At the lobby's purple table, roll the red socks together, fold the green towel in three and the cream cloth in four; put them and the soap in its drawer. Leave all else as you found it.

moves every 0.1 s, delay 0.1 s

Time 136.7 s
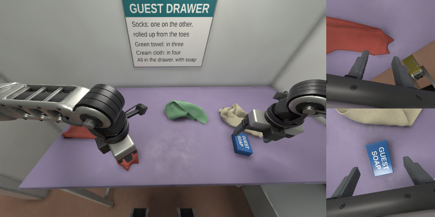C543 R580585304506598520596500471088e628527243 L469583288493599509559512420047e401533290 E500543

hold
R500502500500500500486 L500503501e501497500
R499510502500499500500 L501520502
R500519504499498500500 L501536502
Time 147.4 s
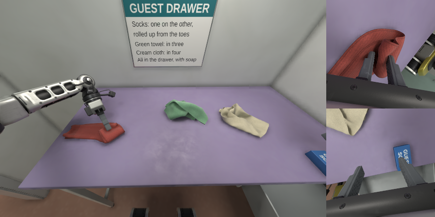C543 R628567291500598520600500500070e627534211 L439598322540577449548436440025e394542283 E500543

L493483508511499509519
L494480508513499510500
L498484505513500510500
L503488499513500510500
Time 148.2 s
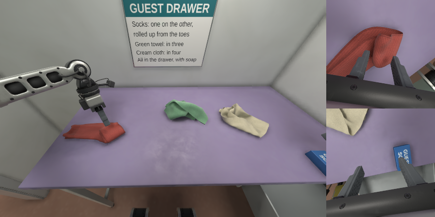C543 R628567291500598520600500500070e627534211 L440587322514597482561477424044e386532276 E500543

L510493491513500510500
L510494491512500510500
L510493491512500511500
L510493491513500511500
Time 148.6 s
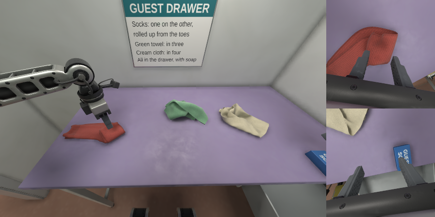C543 R628567291500598520600500500070e627534211 L444584319500600500563500422044e386530276 E500543

L510494491512501509500
L506496495507501505500
L502499499502500502500
L500500500
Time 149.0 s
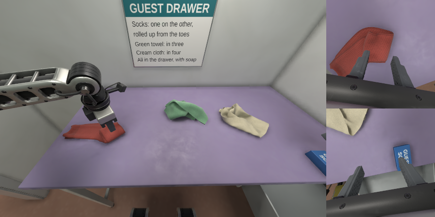C543 R628567291500598520600500500070e627534211 L447582315487598517561521423044e388528279 E500543

hold
L500503500
L499520500500499500500
L499536500499498500500
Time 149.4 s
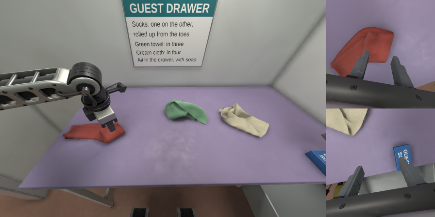C543 R628567291500598520600500500070e627534211 L447583316487598517561521424044e388530279 E500543

L499537500e500512500
L499531500
L500523500
L500517500
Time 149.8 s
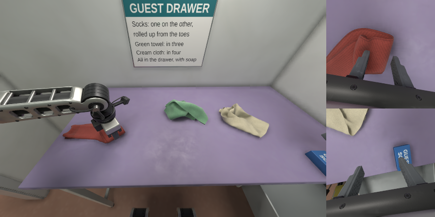C543 R628567291500598520600500500070e627534211 L447597315486598515562520424044e389534279 E500543

L500509499
hold
L499502499500499499500
L499502500500499499460
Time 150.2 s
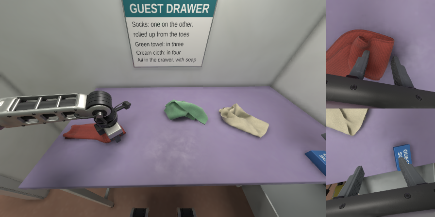C543 R628567291500598520600500500070e627534211 L447601315486598516562521425044e389536279 E500543

L500502499499500500460
L500502499499500500460
L500503498499500500494
hold
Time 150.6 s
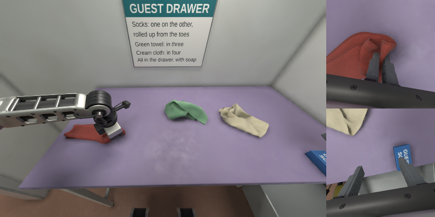C543 R628567291500598520600500500070e627534211 L447601316486598517563522425009e389536279 E500543

hold
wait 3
L499503499498500499500
L496496499494496495500
L492487500490492491500
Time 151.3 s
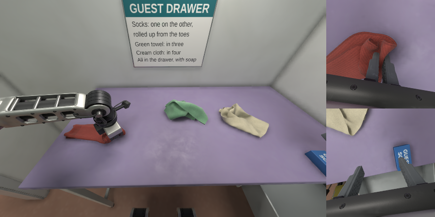C543 R628567291500598520600500500070e627534211 L446600316489598513565517426009e388536278 E500543

L490482501489490489500
L490480501490490489500
L490482502490490489500
L489485503490490489500
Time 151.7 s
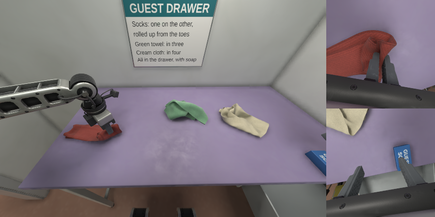C543 R628567291500598520600500500070e627534211 L442592316505600497577494436008e383533273 E500543

L487489504491491488500
L485494505492491488500
L484498505492490487500
L483501506492490487500
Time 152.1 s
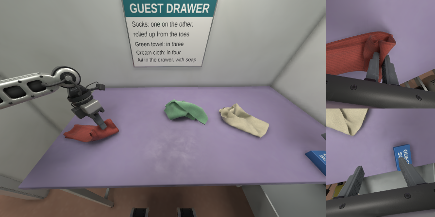C543 R628567291500598520600500500070e627534211 L436589318525596486582471450008e380533267 E500543

L482505507493490488500
L483507507493490488500
L483510507494490487500
L484513507495490486500
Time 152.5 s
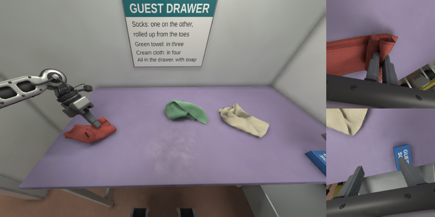C543 R628567291500598520600500500070e627534211 L428592321545587481580451467008e378536264 E500543

L484515506495490486500
L486515505496491488520
L491509503498494493500
L497503501499498497500
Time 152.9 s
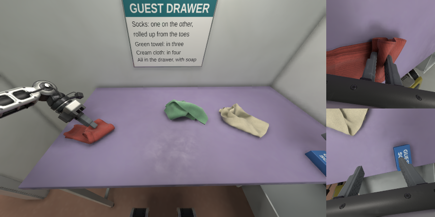C543 R628567291500598520600500500070e627534211 L422597323562577483574436480028e378539263 E500543

hold
L500499500500501501500
L495492502502504507500
L491485503504508512524
